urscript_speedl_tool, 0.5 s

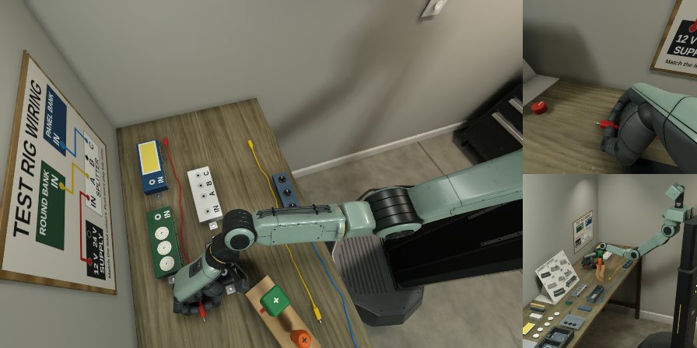R -117 725 9, 10 88 -46, -98 0 -22, 0, tips 23 41 128, 25 68 131, 8 52 81, -14 49 72. Base. Camera 738, 4 87 49, 100 -5 0

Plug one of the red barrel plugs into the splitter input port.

speedl(in_tool([-0.011, 0.010, -0.180, 0.10, -0.59, -0.08]), a=5)
rq_move(255)
set_thumb([0.002, 0.001, -0.002])
set_index([0.001, -0.002, -0.001])
set_middle([0.000, 0.002, -0.008])
set_ring([0.000, 0.003, -0.008])
set_base([0.000, 0.000, 0.000])
